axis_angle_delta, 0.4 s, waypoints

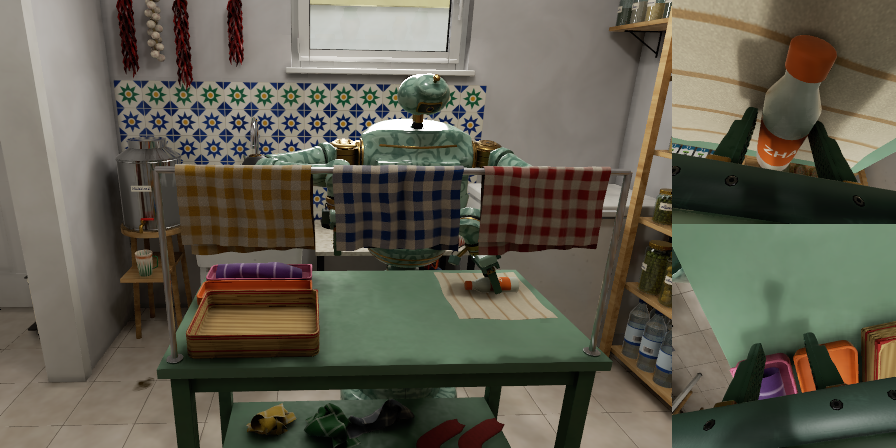R 385 -276 129, -1 -1 -100, 100 0 -1, 42. L 415 180 25, -1 43 -90, -100 0 1, 55. Base. Camera 1637 -348 596, -95 5 -30, 5 100 2

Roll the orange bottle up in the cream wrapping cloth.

right position: 0.0 0.0 0.0
left position: -0.1 0.0 0.1; rotation: 0.99 -0.09 0.13 0.1; gripper: 6.6
base: 0.0 0.0 0.0
